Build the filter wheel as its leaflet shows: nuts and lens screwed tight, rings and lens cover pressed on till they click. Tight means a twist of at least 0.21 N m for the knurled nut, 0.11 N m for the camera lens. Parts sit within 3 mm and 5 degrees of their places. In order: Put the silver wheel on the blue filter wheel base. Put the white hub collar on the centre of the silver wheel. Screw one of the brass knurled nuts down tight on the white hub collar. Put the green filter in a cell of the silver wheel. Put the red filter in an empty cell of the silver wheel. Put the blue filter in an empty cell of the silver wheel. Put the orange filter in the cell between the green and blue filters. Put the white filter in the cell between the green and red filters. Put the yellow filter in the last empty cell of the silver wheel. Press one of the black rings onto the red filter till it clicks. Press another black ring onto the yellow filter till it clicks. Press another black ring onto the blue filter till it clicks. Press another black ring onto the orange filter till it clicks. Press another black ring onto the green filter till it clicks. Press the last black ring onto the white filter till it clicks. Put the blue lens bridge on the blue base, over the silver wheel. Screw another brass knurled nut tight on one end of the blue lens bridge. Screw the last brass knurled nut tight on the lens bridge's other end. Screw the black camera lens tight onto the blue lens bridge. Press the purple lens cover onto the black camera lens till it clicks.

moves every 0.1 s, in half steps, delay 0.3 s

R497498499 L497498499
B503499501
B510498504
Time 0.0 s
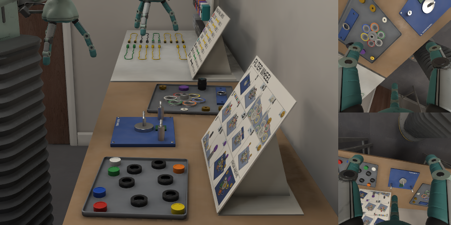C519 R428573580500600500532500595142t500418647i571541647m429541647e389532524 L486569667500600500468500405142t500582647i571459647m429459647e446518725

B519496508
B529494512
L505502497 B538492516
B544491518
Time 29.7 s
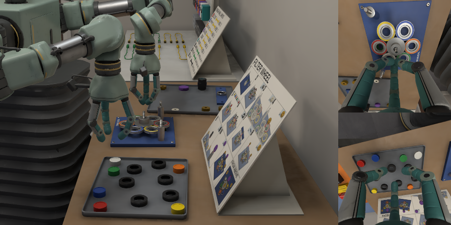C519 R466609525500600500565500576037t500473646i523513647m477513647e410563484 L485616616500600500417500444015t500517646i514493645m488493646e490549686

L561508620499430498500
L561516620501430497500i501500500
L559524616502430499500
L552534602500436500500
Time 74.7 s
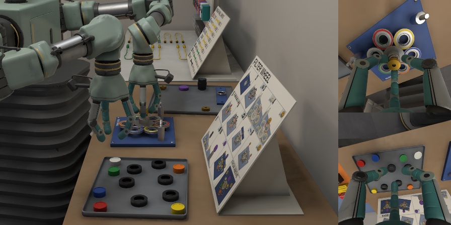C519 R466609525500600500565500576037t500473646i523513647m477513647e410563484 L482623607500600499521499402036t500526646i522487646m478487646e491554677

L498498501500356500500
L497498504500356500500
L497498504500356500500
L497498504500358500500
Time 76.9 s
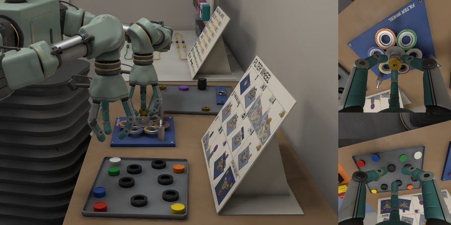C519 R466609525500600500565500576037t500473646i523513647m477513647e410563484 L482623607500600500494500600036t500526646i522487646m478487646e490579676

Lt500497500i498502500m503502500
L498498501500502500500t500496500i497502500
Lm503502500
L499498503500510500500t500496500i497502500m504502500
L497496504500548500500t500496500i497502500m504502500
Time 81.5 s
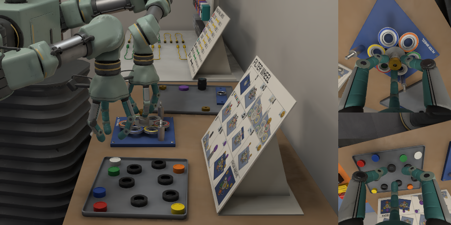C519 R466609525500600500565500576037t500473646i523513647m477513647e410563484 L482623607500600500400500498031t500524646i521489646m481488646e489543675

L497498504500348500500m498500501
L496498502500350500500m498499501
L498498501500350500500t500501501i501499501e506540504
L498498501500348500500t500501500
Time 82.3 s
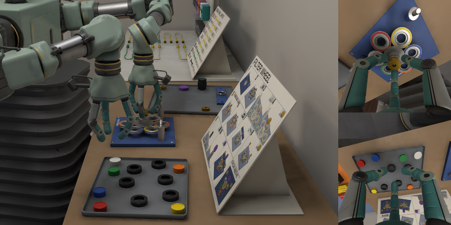C519 R466609525500600500565500576037t500473646i523513647m477513647e410563484 L482623607500600500518500402036t500526646i523487647m478487647e491553677

L497498504500396500500
hold
L498498501
hold
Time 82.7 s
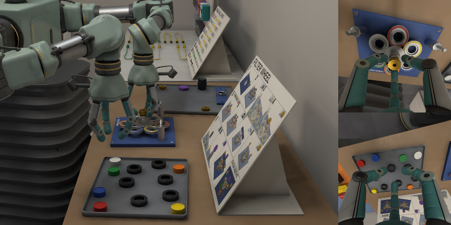C519 R466609525500600500565500576037t500473646i523513647m477513647e410563484 L482623608500600500577500436036t500526646i523487647m478487647e492559677

hold
hold
hold
hold
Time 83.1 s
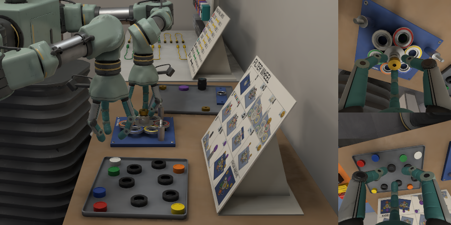C519 R466609525500600500565500576037t500473646i523513647m477513647e410563484 L482624608500600500582500443036t500526646i523487647m478487647e492559677

L496496502
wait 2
Lt500496500i495503500m504503500
L499498503500502500500
Lt500496500i495503500m504503500
L499498503500510500500t500496500i497501500m504502500
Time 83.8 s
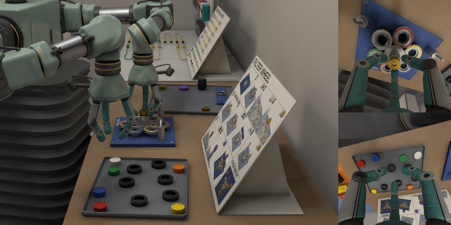C519 R466609525500600500565500576037t500473646i523513647m477513647e410563484 L481623607500600500582500443035t500525646i522487647m478487647e492559677

L499498503500548500500t500496500i499500499m505502500
L496498502500590500500t500498499i495503498m504502498
L496498502500626500500t500494497i489508495m510505495
L497498504497642499500t500490495i485510492m514507492
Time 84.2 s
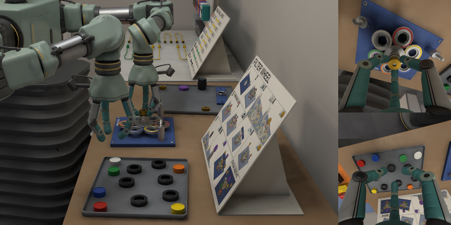C519 R466609525500600500565500576037t500473646i523513647m477513647e410563484 L482623608500600500577500437027t500521647i519489647m482490647e492558677

L499496503497648499500i485510492m514506493
L499496503497648499500t500489495i483511491m516507492
L498496501500648500500t500487494i482512490m518508491
L498496501500648500500i481512489m519508490
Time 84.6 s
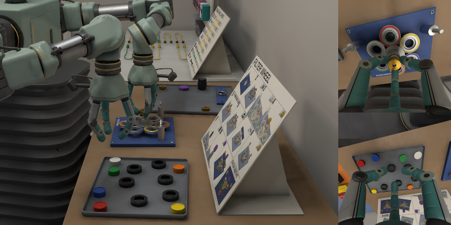C519 R466609525500600500565500576037t500473646i523513647m477513647e410563484 L481624608500600500513500401024t500520646i517489646m483491646e491553677

L498496501499650498500
L498496501499650498500i482513489
L498496501499650498500
L498496501500648500500
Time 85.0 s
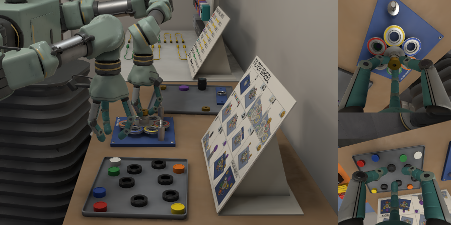C519 R466609525500600500565500576037t500473646i523513647m477513647e410563484 L482624608500600500435500424024t500520646i517489646m483491646e490547676

L498496501500648500500
L498496501500650500500
L498496501500650500500
L496496502500642500500
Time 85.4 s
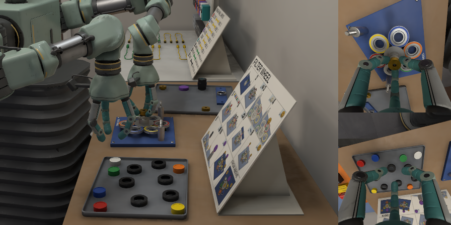C519 R466609525500600500565500576037t500473646i523513647m477513647e410563484 L482624608500600500400500510023t500520646i517490646m483491646e489543674

L496496502500602500500
hold
L496496502498520501500t500487494i483514490m520506490
hold
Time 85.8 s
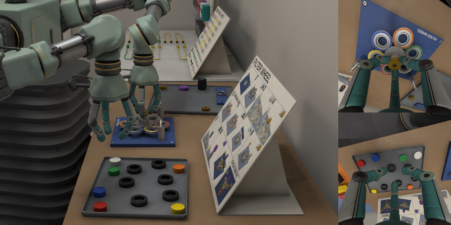C519 R466609525500600500565500576037t500473646i523513647m477513647e410563484 L482624608500600500429500571024t500520646i517489646m482492646e488539673

hold
hold
Lt500493497i492508495m511503495
L496496502500492500500t500501500i499500500m501500500
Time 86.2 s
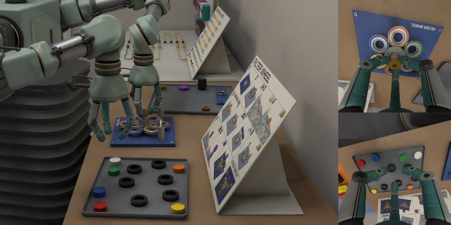C519 R466609525500600500565500576037t500473646i523513647m477513647e410563484 L482624608500600499435500576023t500520646i516489646m482492646e488539674

L496496502500454500500t500502500i501499500m499499500e504516498
L498496501500412500500t500503500i503499500m498499500
L499498503500378500500t500503500i503499500m498499500
L499498503500362500500
L497498504500358500500t500501500i502499500m499500499
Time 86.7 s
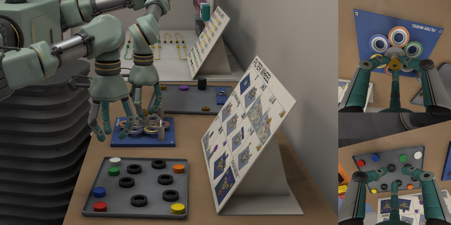C519 R466609525500600500565500576037t500473646i523513647m477513647e410563484 L481624607500600499426500568028t500522646i517488647m480491647e489541674

L499496503500356500500i502499500m499498500
L497498504501356502500i502499500
L499498503500356500500t500501500i502500500
L499498503500356500500m500498500
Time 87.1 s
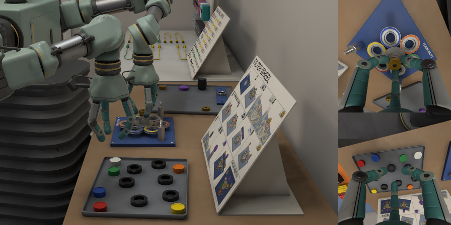C519 R466609525500600500565500576037t500473646i523513647m477513647e410563484 L482623607500600499400500498032t500524646i520487647m478490646e490544675

L498498501500364500500
L496498502500402500500i501500500
hold
L497498504t500501501
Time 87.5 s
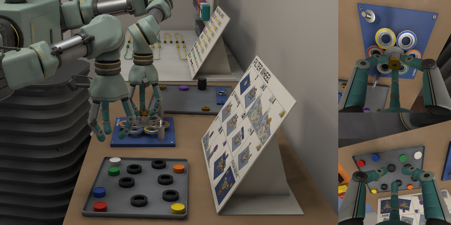C519 R466609525500600500565500576037t500473646i523513647m477513647e410563484 L482623608500600500434500425035t500525646i522487647m478488647e490548676

hold
hold
hold
Lt500494500i496503500m504502500
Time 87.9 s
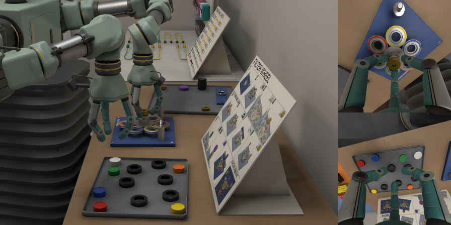C519 R466609525500600500565500576037t500473646i523513647m477513647e410563484 L481623608500600500462500408036t500526647i522487647m478487647e491549676

L499498503500502500500
Lt500494500i495503500m504502500
L498498501500504500500t500494500i495503500m504503500
Lt500499500i499500500m502501500
L498498501500504500500t500489495i487507493m512507494
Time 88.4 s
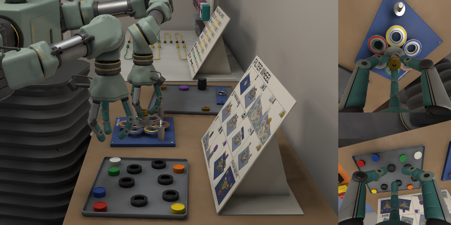C519 R466609525500600500565500576037t500473646i523513647m477513647e410563484 L482623608500600500461500408028t500521647i519489647m481489647e491549676

L497498504t500480489i476515484m524514485
L497498504498504501500t500473484i468520476m532518476
L497496504498506501500t500477486i472518480m529516480
L497496504500510500500t500475485i470519478m531517478
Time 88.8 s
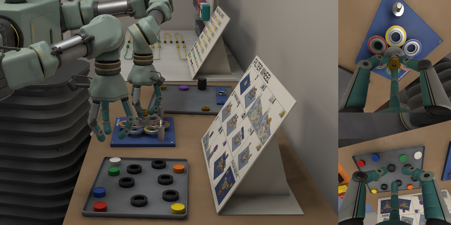C519 R466609525500600500565500576037t500473646i523513647m477513647e410563484 L482624607500600500459500409024t500519646i517489646m482490646e491549676

L497496504500514500500m531516478
L497496504499520498500i471520478
L497496504499524498500
L497496504499524498500
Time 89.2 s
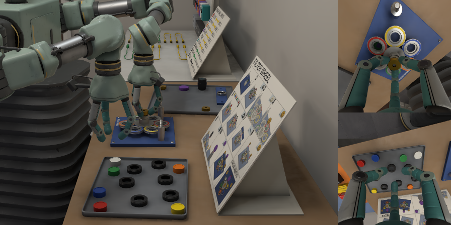C519 R466609525500600500565500576037t500473646i523513647m477513647e410563484 L482624607500600500455500411023t500518646i516489646m482491646e491549676

L497496504500520500500
L497496504500516500500i472521478m532514478
L497496504500512500500
L497496504500510500500
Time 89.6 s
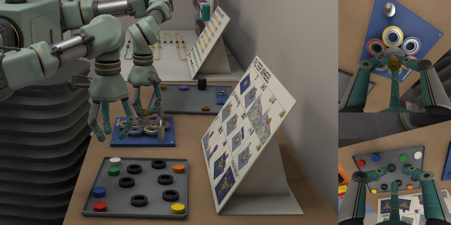C519 R466609525500600500565500576037t500473646i523513647m477513647e410563484 L482624607500600499445500417023t500518646i516488646m482492646e490548676

L499496503500508500500i473524478m533513478
L499496503500508500500
L499496503500510500500
L499496503500510500500m533511479
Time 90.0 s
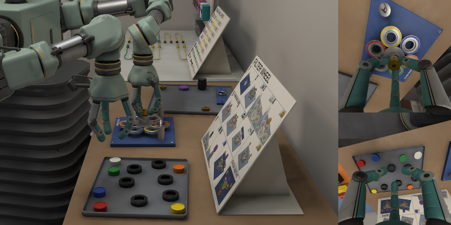C519 R466609525500600500565500576037t500473646i523513647m477513647e410563484 L481624607500600500440500420023t500518646i516487646m482492646e490548676

L499496503500510500500
L499496503500508500500i474526477m534510478
L499496503500508500500
L499496503500510500500
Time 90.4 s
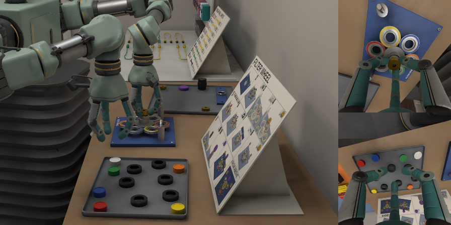C519 R466609525500600500565500576037t500473646i523513647m477513647e410563484 L481624608500600500436500423023t500518646i516487646m482493646e490548676

L499496503500510500500
L499496503499510498500i470519478m534509478
L499496503499510498500
L499494503499510498500
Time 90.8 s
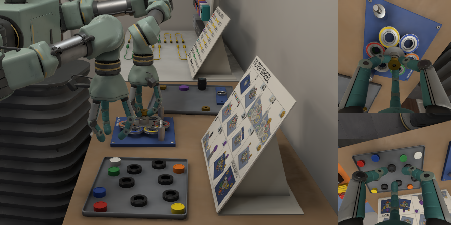C519 R466609525500600500565500576037t500473646i523513647m477513647e410563484 L481624607500600500433500426022t500518646i519493646m482492646e490547676

L499494503500510500500
L499496503500510500500
L499496503500508500500m535509478
L499496503500508500500
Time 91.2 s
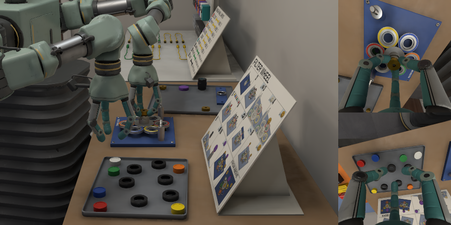C519 R466609525500600500565500576037t500473646i523513647m477513647e410563484 L481624607500600500429500430022t500518646i518492646m482492646e490547676

L499494503500510500500
L499494503500510500500t500477487i469518478m536508478
L499496503500510500500
L501496502499510498500
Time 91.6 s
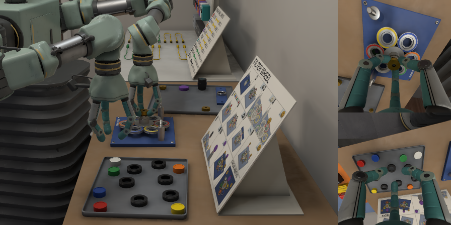C519 R466609525500600500565500576037t500473646i523513647m477513647e410563484 L481624607500600500426500433022t500518646i518492646m482492646e490547675

L501496502499510498500
L500496504499510498500
L500496504498510501500i470520477m536507477
L502496504498510501500
